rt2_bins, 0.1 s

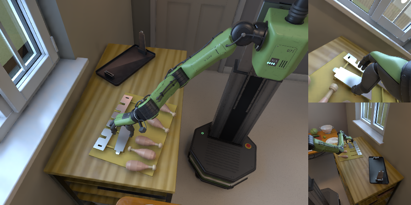R 506 -570 72, 5 -8 -100, 10 -99 9, 60, tips 15 9 124, 23 85 125, 6 84 125, -10 40 66. Base. Camera 970 -267 913, -62 -20 -76, -32 95 1

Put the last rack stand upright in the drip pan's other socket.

0 126 127 127 133 136 128 94 128 128 128 128 128 128 128 128 128 128 128 128 128 128 128
